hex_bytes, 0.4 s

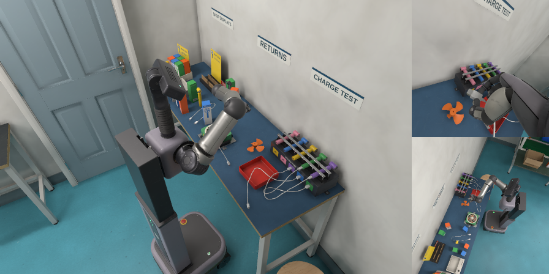R 126 959 1203, 26 89 37, 82 0 -57, 6, tips 14 26 91, 15 50 92, 6 38 53, -8 36 47. Base. Camera 1260, -6 69 73, 100 9 0

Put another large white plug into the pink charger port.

708A1D9B165D7C3B41FFF800800800800800800800800800800800800800800800
